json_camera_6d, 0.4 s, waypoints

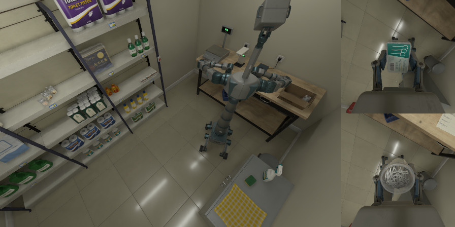R 934 -384 1688, 16 34 93, 94 24 -25, 49. L 697 -430 1756, 15 41 90, 94 24 -26, 54. Base. Camera 2365, -8 -56 -82
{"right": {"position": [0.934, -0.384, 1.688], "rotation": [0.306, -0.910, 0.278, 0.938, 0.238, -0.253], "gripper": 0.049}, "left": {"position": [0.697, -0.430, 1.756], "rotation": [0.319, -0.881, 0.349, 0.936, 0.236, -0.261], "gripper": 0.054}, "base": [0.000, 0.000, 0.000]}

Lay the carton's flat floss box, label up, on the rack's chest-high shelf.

{"right": {"position": [0.932, -0.384, 1.688], "rotation": [0.306, -0.911, 0.276, 0.938, 0.239, -0.253], "gripper": 0.046}, "left": {"position": [0.695, -0.430, 1.755], "rotation": [0.319, -0.882, 0.348, 0.936, 0.235, -0.261], "gripper": 0.051}, "base": [-0.069, 0.109, 0.201]}
